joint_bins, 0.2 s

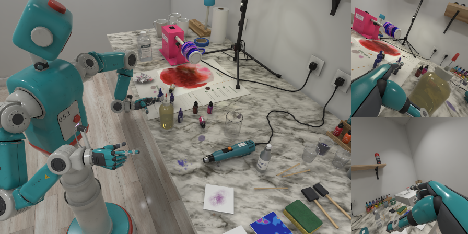R joints 19 36 -11 136 21 -41 89, 375 -84 298, 51 84 -19, 83 -42 37, 47, tips 10 -8 81, 10 69 82, 4 29 49, -7 27 43, -15 26 40. L joints 43 79 -121 122 135 107 51, 217 334 94, 98 5 -18, 5 -100 0, 63, tips 10 25 70, 13 -88 71, 3 -88 71, -8 -88 69, -20 -83 55. Torso joints 340. Camera 656 -434 759, -31 71 -64, 91 40 0

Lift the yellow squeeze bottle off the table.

115 132 144 133 141 97 157 190 128 128 128 128 128 128 128 128 128 128 128 128 128 128 128 128 127 128 127 128 128 128 255 128 128 128 128 128 128 128 128 128 128 128 128 128 128 128 129
